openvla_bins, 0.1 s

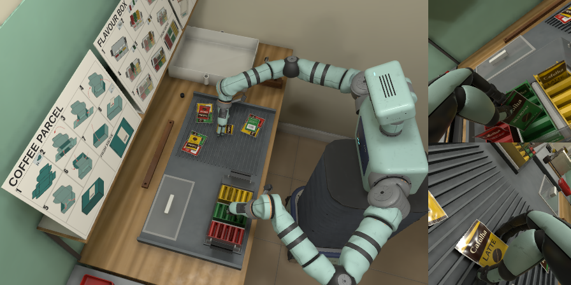R 41 -66 1588, 0 44 90, -26 87 -42, 56, tips 12 5 105, 17 74 106, 3 74 105. L 80 249 1276, 0 38 92, 100 8 -4, 0, tips 15 -33 103, 18 -44 106, 3 -43 105. Base. Camera 1343, 2 -52 -85

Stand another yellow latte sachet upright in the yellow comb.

128 128 128 128 128 128 177 128 128 128 128 128 128 128 128 128 128 128 128 128 128 128 0 128 128 128 128 128 128 128 128 128 128 128 128
